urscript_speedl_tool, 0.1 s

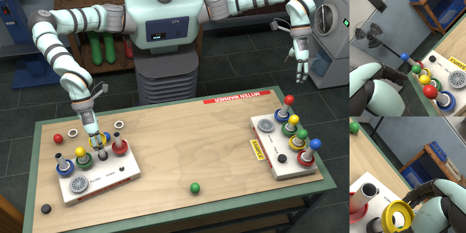R -251 794 533, 0 100 1, 29 1 -96, 49, tips 13 7 105, 20 68 106, 5 69 105. L 406 694 748, 0 100 0, -20 0 98, 81, tips 13 10 103, 18 -89 104, 3 -90 105. Base. Camera 1806, 0 79 62, 100 0 0

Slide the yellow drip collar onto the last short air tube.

speedl(in_tool([0.003, 0.015, 0.036, 0.00, 0.00, 0.00]), a=5) # right
rq_move(147) # right
set_thumb([0.000, 0.000, 0.000]) # right
set_index([0.000, 0.000, 0.000]) # right
set_middle([0.000, 0.000, 0.000]) # right
speedl(in_tool([0.000, 0.000, 0.000, 0.00, 0.00, 0.00]), a=5) # left
rq_move(0) # left
set_thumb([0.000, 0.000, 0.000]) # left
set_index([0.000, 0.000, 0.000]) # left
set_middle([0.000, 0.000, 0.000]) # left
set_base([0.000, 0.000, 0.00])
